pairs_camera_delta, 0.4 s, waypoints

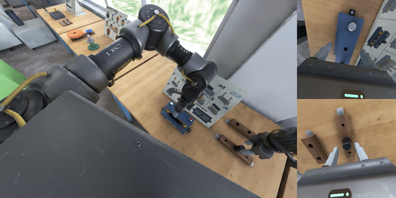R 515 255 523, 0 53 85, -73 59 -36, 50. L 189 65 593, 0 52 85, 72 -59 36, 89. Base. Camera 674, 0 -53 -85

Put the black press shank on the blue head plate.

R: position x=-1 y=+18 z=+30 rotation rx=+0.1 ry=+0.0 rz=+0.0 | L: position x=-42 y=-74 z=+23 rotation rx=-0.1 ry=-0.1 rz=+0.0 grip=+20
